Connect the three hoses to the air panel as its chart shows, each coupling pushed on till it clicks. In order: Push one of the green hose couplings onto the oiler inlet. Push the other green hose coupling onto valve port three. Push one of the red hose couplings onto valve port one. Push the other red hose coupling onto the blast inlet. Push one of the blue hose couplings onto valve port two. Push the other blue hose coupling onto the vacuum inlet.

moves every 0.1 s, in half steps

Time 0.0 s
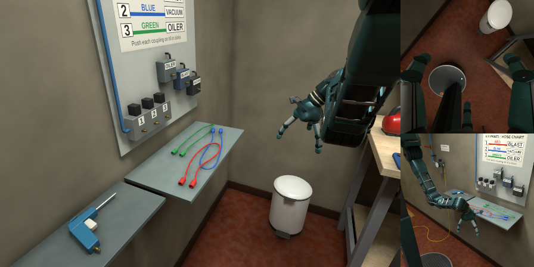C527 R598608445503599516599500484148t500416653i573542653m427542653e587564374

Rt500501500i499499500m501499500
Rt500505500i493496501m507496501
Rt500524506i478488506m522488506
Rt500529507i478488505m522488505
Rt500527504i478488503m522488503
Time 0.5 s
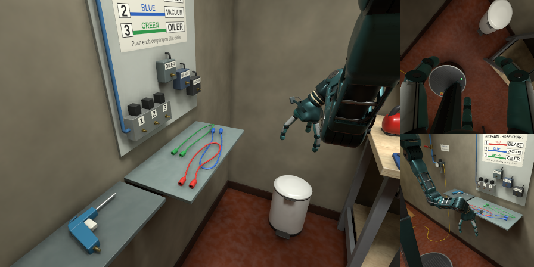C527 R598608445503599516599500484112t500436658i556532657m444532657e587564374

Rt500515501i478487501m522487501
Rt500509499i478488499m522488499
Rt500508498i482489497m521488497
Rt500510497i488493497m521488495
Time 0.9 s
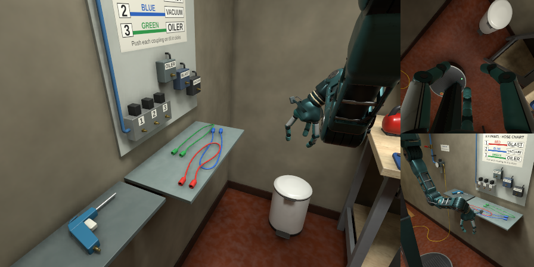C527 R598608445503599516599500484061t500454658i531518657m469518657e587564374

Rt500512495i492495496m520488493
Rt500510496i495497497m519489492
Rt500506497m519489490
Rm518490488
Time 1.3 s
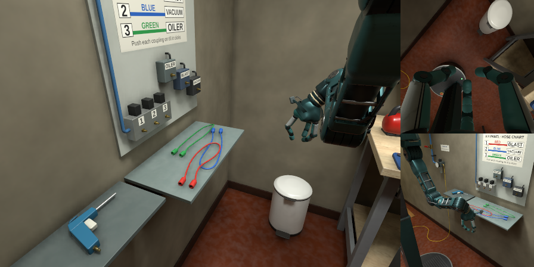C527 R598608445503599516599500484029t500466653i523513653m493504648e587564374

Rm517490487
R489502493502496500500m515491486
R472506480504492500500m514492484
R448510463506486501500m510494486
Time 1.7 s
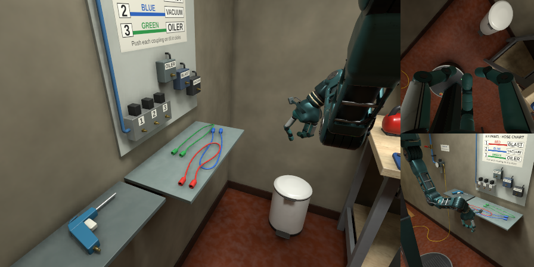C527 R596608444502599517599500486032t500467652i523513653m513493631e586565372

R426514446508480501500m506496488
R408518432510474501500m503498491
R398518425512470501500m502499492
R395516420512468503500m501499492
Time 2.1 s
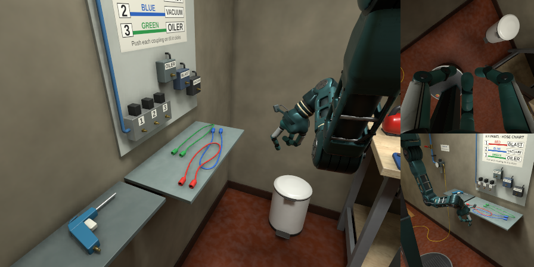C527 R578612431498597524600501504037t500467653i523513653m519489618e576573357

R395512418510466503500m501500492
R397510417507466505500t500505497m500500492
R400508415507464505500m500500493
R402506413507462505500t500504497m500500493
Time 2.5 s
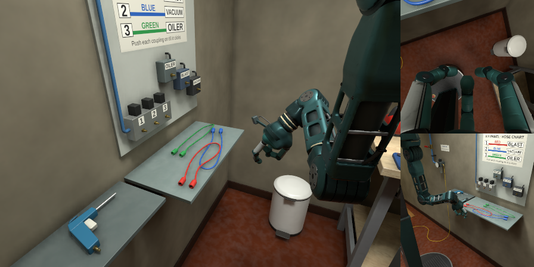C527 R556614414489595529596502528035t500471650i523513653m520489608e569577339

R404504412505460505500t500504497m499500493
R406502412503456506500t500503497m499501493
R410500412503454508500
R412498413501454508500
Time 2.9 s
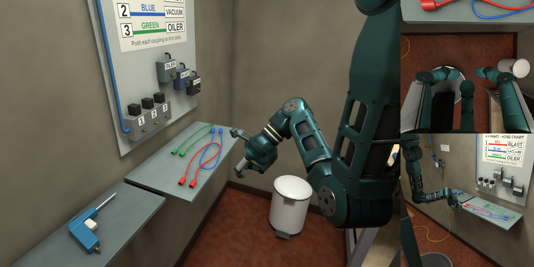C527 R536614395477593528583503556032t500475647i523513653m519489600e568576325

R416496413501452508500
R418494411499450508500
R418494411499450510500
R420492412499450510500
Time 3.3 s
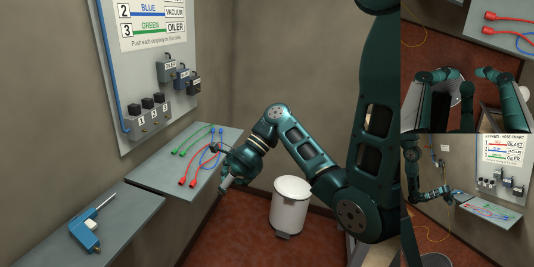C527 R518613376465592518558506581031t500475647i523513653m518489599e573576321

R422492412499448510500
R424492412499448510500
R424492412499448510500
R424492410499448512500
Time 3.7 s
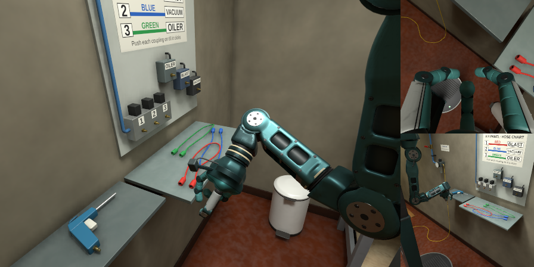C527 R502611357455589504525508597031t500475647i523513653m518489599e576576324

R425490408499448512500
R425490406501450510500
R423488406501450510500
R423488406501450512500
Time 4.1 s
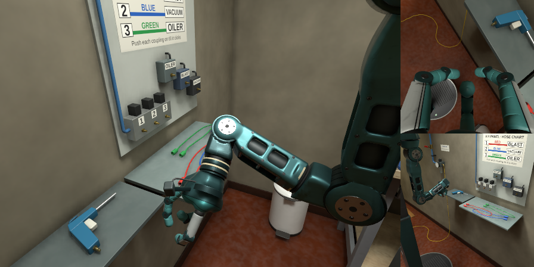C527 R487609337450586488488507599031t500475647i523513653m518489599e570577332

R423488404501452512500
R429488409501456510500
R436488417503462508500
R450488435503470506500
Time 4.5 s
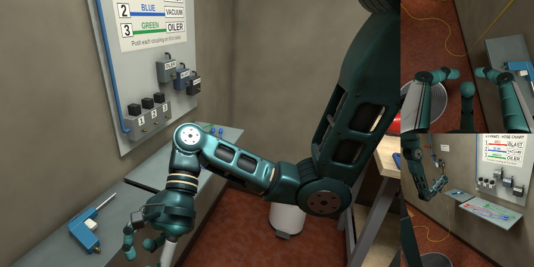C527 R472607318451583474458503591031t500475647i523513653m518489599e556576336

R465490453501480506500
R479494473500488504500
R490498487500492502500
R495498495
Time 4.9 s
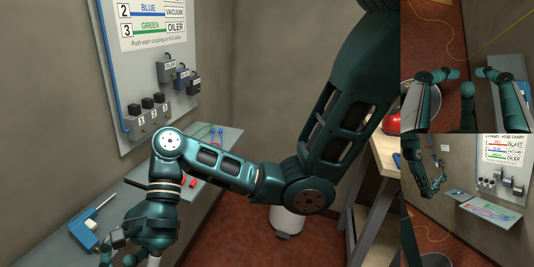C527 R467605311451582469448501585031t500475647i523513653m518489599e550575335

hold
hold
hold
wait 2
B500500496
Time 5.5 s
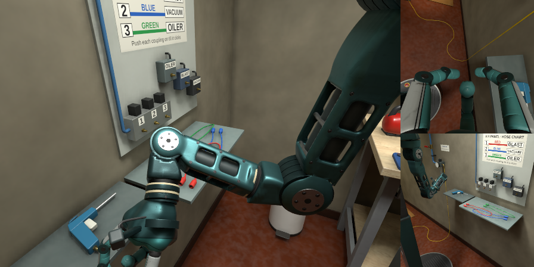C527 R467605311452582469448501585031t500475647i523513653m518489599e549575335

B500500489
B500500480
B500500472
B500500465
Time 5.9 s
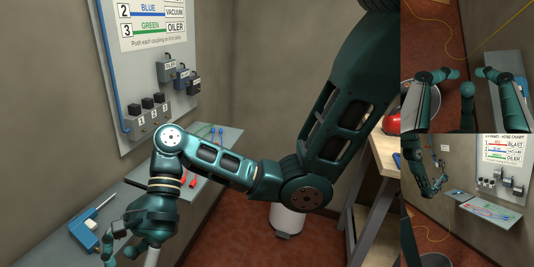C527 R467605316450582472452501588031t500475647i523513653m518489599e550575337

B500500458
R500500502 B500500452
B500500446
B500500440
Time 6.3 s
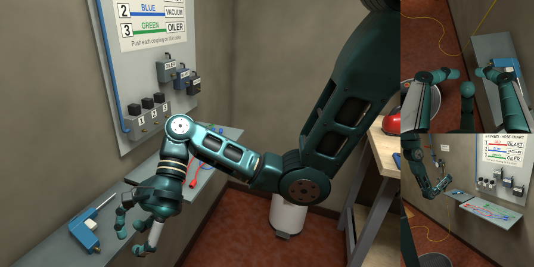C527 R467605333447582478464501593031t500475647i523513653m518489599e552575342

B500500434
B500500428
B500500425
R502500502 B500500421
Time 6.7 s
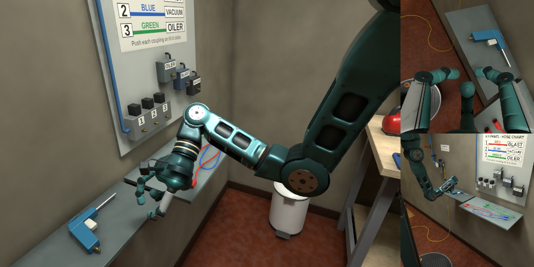C527 R471605356443582490484501599031t500475647i523513653m518489599e557575348

B500500418
B500500415
B500500413
B500500412
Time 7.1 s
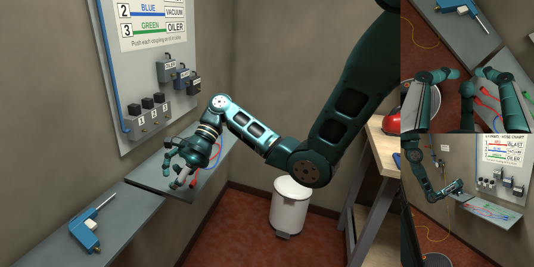C527 R483605383443582504508501600031t500475647i523513653m518489599e564575354

B500500412
B500500413
B500500413
B500500415
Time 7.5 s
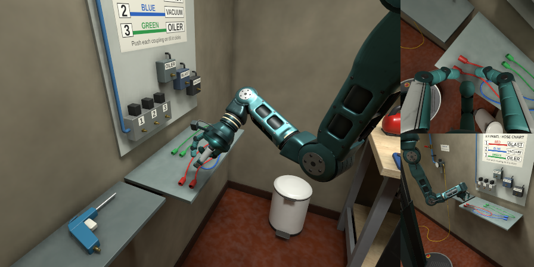C527 R501605406445582518533501594031t500475647i523513653m518489599e572575358

B500500417
B500500421
B500500425
B500500429
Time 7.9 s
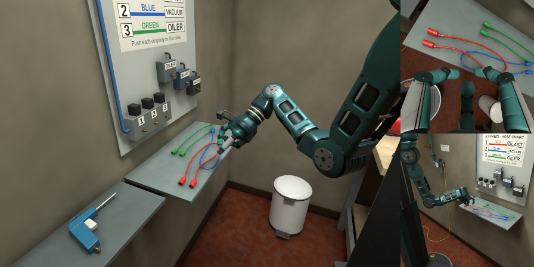C527 R523605423451582530554501584031t500475647i523513653m518489599e581575360

B500500433
B500500439
R498500500 B500500446
B500500452
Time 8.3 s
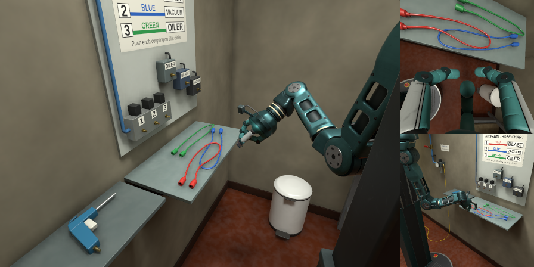C527 R542605433457582538568501573031t500475647i523513653m518489599e588575360

B500500459
B500500466
B500500473
R498498500 B500500481
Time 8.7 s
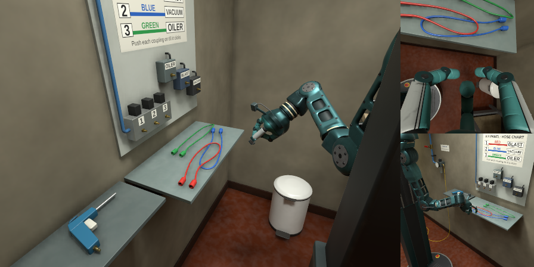C527 R554605437461582543575501566031t500475647i523513653m518489599e592575360

B500500489
R498500498 B501500497
B507500505
B518500516
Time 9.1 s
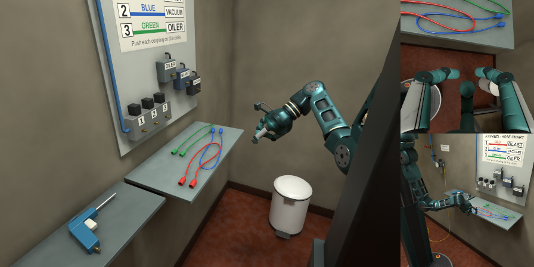C527 R556605437462582543576501565031t500475647i523513653m518489599e593575360

B530501526
R501504508 B541501535
R501504510 B550502542
B558502548
